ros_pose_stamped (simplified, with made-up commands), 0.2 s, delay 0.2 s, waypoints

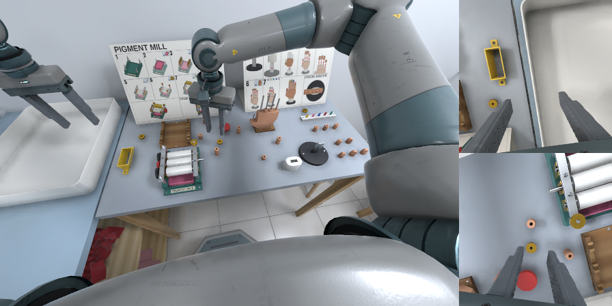R 522 -36 89, 0 0 -100, 44 90 0, 40. L 582 399 147, 1 0 -100, 2 100 0, 80. Camera 126 -12 500, 56 -11 -82, -19 -98 0
right_pose: {position: {x: 0.5220, y: -0.0363, z: 0.0887}, orientation: {x: 0.229, y: 0.974, z: 0.000, w: 0.002}}
right_gripper: {position: 0.0399}
left_pose: {position: {x: 0.5824, y: 0.3990, z: 0.1475}, orientation: {x: 0.011, y: 1.000, z: -0.002, w: 0.003}}
left_gripper: {position: 0.0798}

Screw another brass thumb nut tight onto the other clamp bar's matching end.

right_pose: {position: {x: 0.5264, y: -0.0479, z: 0.0647}, orientation: {x: 0.134, y: 0.991, z: -0.001, w: 0.001}}
left_pose: {position: {x: 0.5826, y: 0.3985, z: 0.1475}, orientation: {x: 0.007, y: 1.000, z: 0.000, w: -0.001}}
